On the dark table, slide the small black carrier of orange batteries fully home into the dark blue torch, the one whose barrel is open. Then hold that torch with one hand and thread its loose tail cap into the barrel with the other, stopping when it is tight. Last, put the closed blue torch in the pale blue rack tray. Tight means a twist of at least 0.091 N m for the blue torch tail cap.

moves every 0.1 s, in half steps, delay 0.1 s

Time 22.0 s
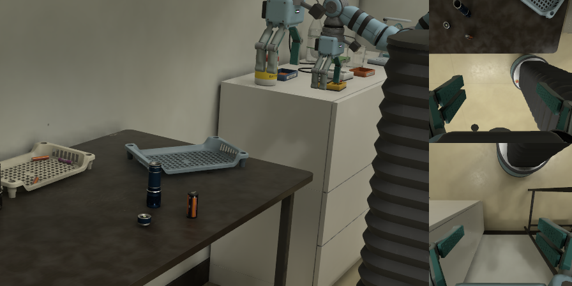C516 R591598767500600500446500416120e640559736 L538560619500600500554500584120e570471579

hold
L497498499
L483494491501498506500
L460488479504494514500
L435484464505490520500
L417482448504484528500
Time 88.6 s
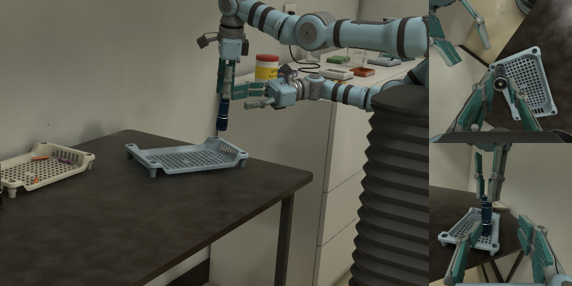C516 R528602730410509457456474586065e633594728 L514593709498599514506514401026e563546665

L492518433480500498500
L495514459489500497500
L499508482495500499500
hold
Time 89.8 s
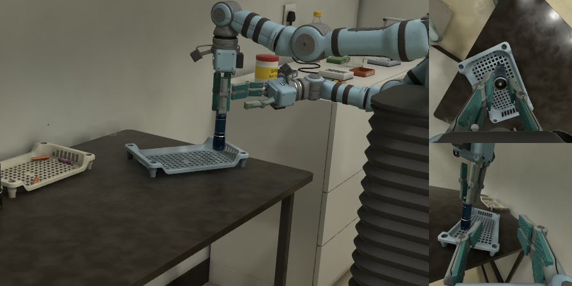C516 R528602730410509457456474586065e633593728 L512600693501600499506499400026e561551661

L501532502
L500524500
L498516501
L500510500
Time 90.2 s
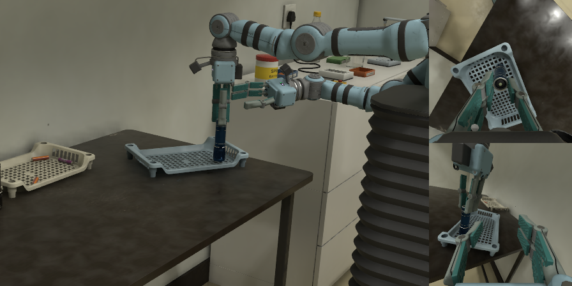C516 R528602730410509457456474586065e633593728 L512607694502600499506499400026e561551661

L500504500
hold
hold
L500500500499500498534
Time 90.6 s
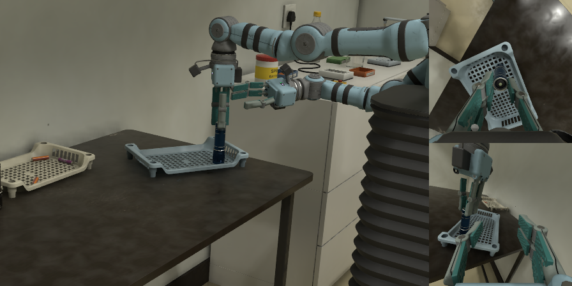C516 R528602730410509456456474586065e633593728 L512609694502600499506499400026e561551661

Le498486501
Re500500500 Le500504500
Re500494500 Le502512499
Re500484500 L500496500e502498499
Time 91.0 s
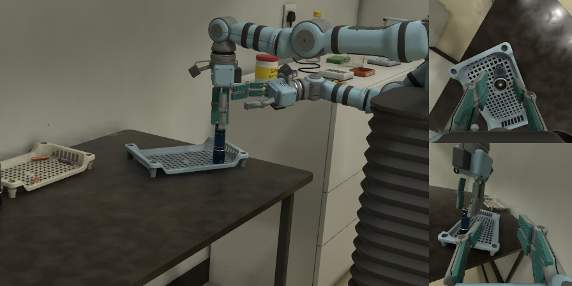C516 R528603730410509457456474586065e633595728 L512609693503600499506498400056e560550661

hold
hold
L502494499
L498480501
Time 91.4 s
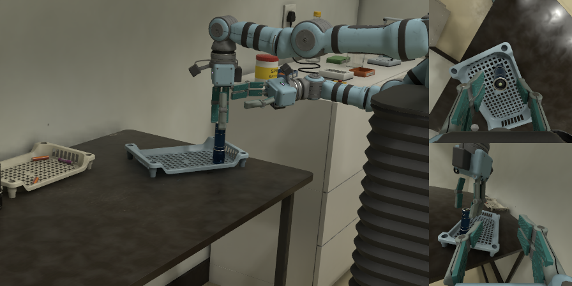C516 R528602730410509456456474586065e633593728 L512609693503600499506499400060e561549661

L498464501
L500450500
L500444500
L500446500
